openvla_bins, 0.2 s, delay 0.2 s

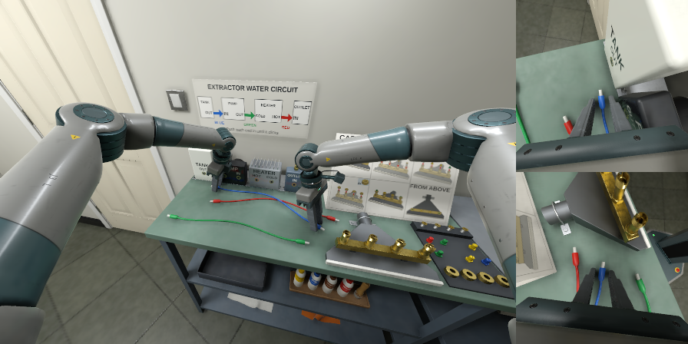R 210 186 618, 22 89 39, -65 43 -62, 31. L -188 64 790, -25 69 68, 31 -60 73, 33. Camera 523, 0 -82 -57

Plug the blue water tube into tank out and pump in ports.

128 128 128 128 128 128 48 128 128 128 128 128 128 40
